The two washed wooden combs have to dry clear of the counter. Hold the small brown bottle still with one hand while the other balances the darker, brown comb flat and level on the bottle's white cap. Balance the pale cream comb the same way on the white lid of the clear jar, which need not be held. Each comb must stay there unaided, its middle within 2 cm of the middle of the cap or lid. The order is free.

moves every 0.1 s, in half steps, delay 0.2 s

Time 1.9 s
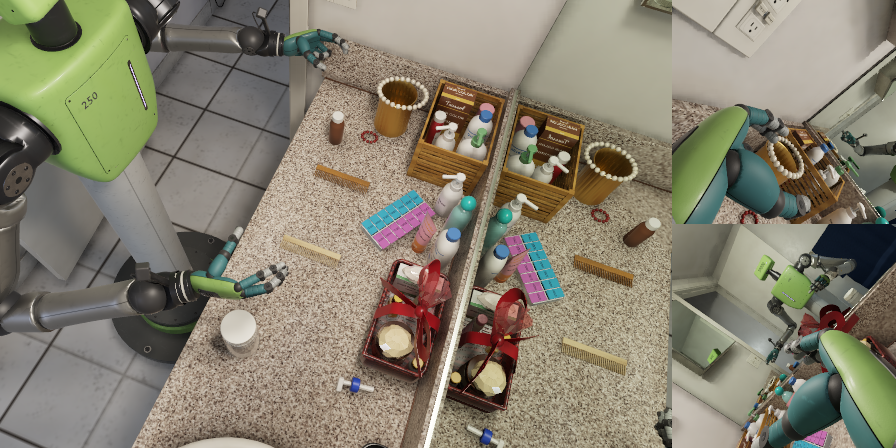C562 R482718348565486574574488433096t515488623i521606624m504606625r487607622l472604602e352755327 L517740497575514436435505425066t515491625i524409626m506410625r490460565l479461559e380744512

L484562480520496529500
L486562479520496529500
L486560479519496528500e502516471
L486562479519494528500e505512482
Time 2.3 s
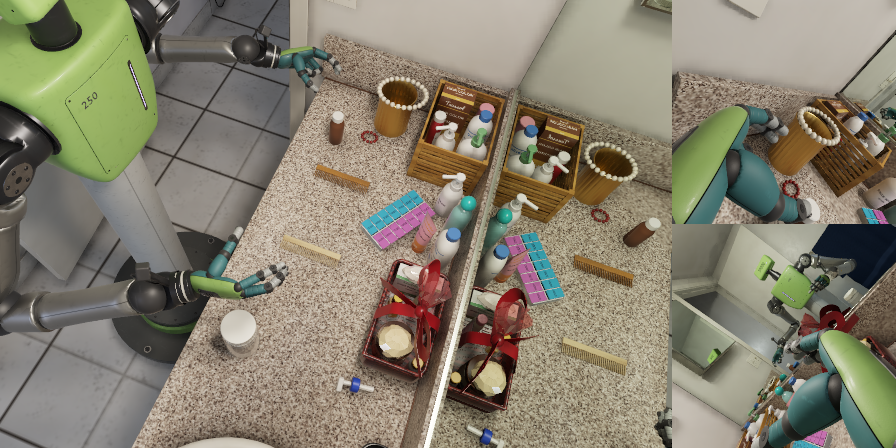C562 R482718348565486574574488433096t515488623i521606624m504606625r487607622l472604602e352755327 L514755492572540442436503423078t515499624i524406625m506407625r490460566l479461560e378747505

L486560479519494528500e510506499
L488556480517496527500e515502510
L490550481516498525500e516502516
L492538486513498518500e516500516
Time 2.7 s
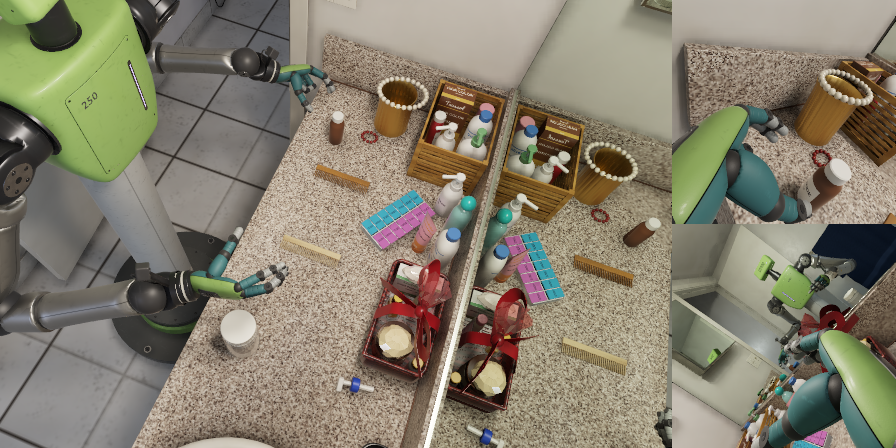C562 R482718348565486574574488433096t515488623i521606624m504606625r487607622l472604602e352755327 L510771488562563453439500420078t515500624i524406625m506407625r490460566l479461560e379749503

L495526493508498511500e513498514
L497514496503498506500e508498511
Le506500506
hold
